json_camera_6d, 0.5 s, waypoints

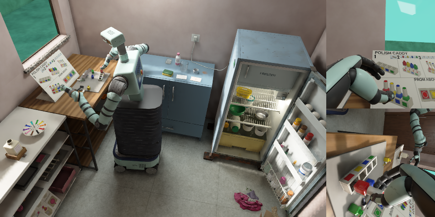R -592 -396 2310, -75 42 50, -6 71 -70, 11, tips 13 27 104, 20 50 105, 5 51 105. L -782 -173 1932, -36 -23 91, 84 34 42, 37, tips 12 -14 104, 18 -65 105, 4 -64 105. Base. Camera 2125, 3 -74 -67
{"right": {"position": [-0.592, -0.396, 2.310], "rotation": [0.654, 0.560, 0.508, -0.065, 0.711, -0.700], "gripper": 0.011, "thumb": [0.013, 0.027, 0.104], "index": [0.020, 0.050, 0.105], "middle": [0.005, 0.051, 0.105]}, "left": {"position": [-0.782, -0.173, 1.932], "rotation": [0.406, -0.911, -0.073, 0.842, 0.341, 0.419], "gripper": 0.037, "thumb": [0.012, -0.014, 0.104], "index": [0.018, -0.065, 0.105], "middle": [0.004, -0.064, 0.105]}, "base": [0.000, 0.000, 0.000]}

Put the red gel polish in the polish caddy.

{"right": {"position": [-0.593, -0.388, 2.317], "rotation": [0.672, 0.553, 0.493, -0.072, 0.711, -0.699], "gripper": 0.000, "thumb": [0.012, 0.039, 0.100], "index": [0.020, 0.047, 0.104], "middle": [0.005, 0.043, 0.101]}, "left": {"position": [-0.782, -0.173, 1.932], "rotation": [0.406, -0.911, -0.074, 0.842, 0.341, 0.419], "gripper": 0.037, "thumb": [0.012, -0.015, 0.105], "index": [0.018, -0.065, 0.105], "middle": [0.004, -0.064, 0.105]}, "base": [0.000, 0.000, 0.000]}
